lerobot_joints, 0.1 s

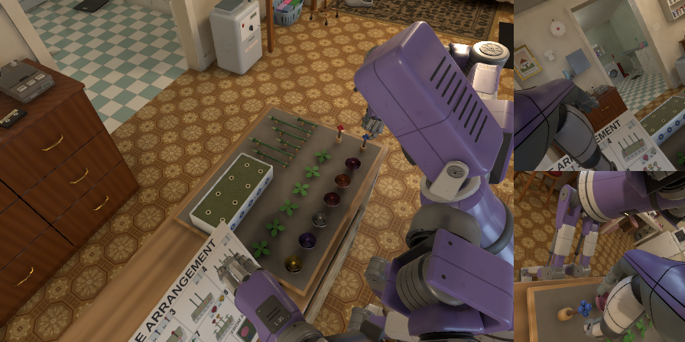R joints 107 97 -75 118 131 -90 -114, 312 -329 113, 19 16 -97, -64 77 0, 26, tips 15 18 124, 15 75 126, 6 43 74, -10 40 66. L joints 136 117 -59 127 123 -62 -2, 343 350 352, 40 -26 -88, -83 29 -47, 96, tips 15 12 123, 21 -106 124, 4 -106 125, -13 -107 122. Torso joints 337. Base. Camera 223 503 909, 33 -52 -78, -88 -46 -7
{"right_j1.pos": 107.3, "right_j2.pos": 96.8, "right_j3.pos": -75.3, "right_j4.pos": 117.5, "right_j5.pos": 130.7, "right_j6.pos": -89.7, "right_j7.pos": -114.4, "right_grip.pos": 27, "right_thumb_x.pos": 15.2, "right_thumb_y.pos": 18.3, "right_thumb_z.pos": 124.5, "right_index_x.pos": 15.3, "right_index_y.pos": 74.7, "right_index_z.pos": 125.5, "right_middle_x.pos": 5.9, "right_middle_y.pos": 43.4, "right_middle_z.pos": 74.4, "right_ring_x.pos": -10.0, "right_ring_y.pos": 40.3, "right_ring_z.pos": 66.1, "left_j1.pos": 135.7, "left_j2.pos": 116.9, "left_j3.pos": -58.8, "left_j4.pos": 126.7, "left_j5.pos": 123.1, "left_j6.pos": -62.4, "left_j7.pos": -1.7, "left_grip.pos": 100, "left_thumb_x.pos": 15.0, "left_thumb_y.pos": 12.0, "left_thumb_z.pos": 123.1, "left_index_x.pos": 21.1, "left_index_y.pos": -105.7, "left_index_z.pos": 124.2, "left_middle_x.pos": 4.0, "left_middle_y.pos": -106.2, "left_middle_z.pos": 125.3, "left_ring_x.pos": -12.5, "left_ring_y.pos": -106.9, "left_ring_z.pos": 121.5, "t1.pos": 337.4, "forward.pos": 0.0, "left.pos": 0.0, "turn_left.pos": 0.0}

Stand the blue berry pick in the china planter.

{"right_j1.pos": 105.7, "right_j2.pos": 96.8, "right_j3.pos": -76.7, "right_j4.pos": 117.5, "right_j5.pos": 129.5, "right_j6.pos": -87.6, "right_j7.pos": -116.0, "right_grip.pos": 19, "right_thumb_x.pos": 15.2, "right_thumb_y.pos": 23.7, "right_thumb_z.pos": 124.4, "right_index_x.pos": 15.3, "right_index_y.pos": 70.1, "right_index_z.pos": 125.5, "right_middle_x.pos": 5.8, "right_middle_y.pos": 43.4, "right_middle_z.pos": 74.7, "right_ring_x.pos": -10.3, "right_ring_y.pos": 40.3, "right_ring_z.pos": 66.4, "left_j1.pos": 135.7, "left_j2.pos": 116.9, "left_j3.pos": -58.8, "left_j4.pos": 126.7, "left_j5.pos": 123.0, "left_j6.pos": -62.4, "left_j7.pos": -1.6, "left_grip.pos": 100, "left_thumb_x.pos": 15.0, "left_thumb_y.pos": 12.0, "left_thumb_z.pos": 123.1, "left_index_x.pos": 21.1, "left_index_y.pos": -105.7, "left_index_z.pos": 124.2, "left_middle_x.pos": 4.0, "left_middle_y.pos": -106.2, "left_middle_z.pos": 125.3, "left_ring_x.pos": -12.6, "left_ring_y.pos": -106.9, "left_ring_z.pos": 121.5, "t1.pos": 337.4, "forward.pos": 0.0, "left.pos": 0.0, "turn_left.pos": 0.0}
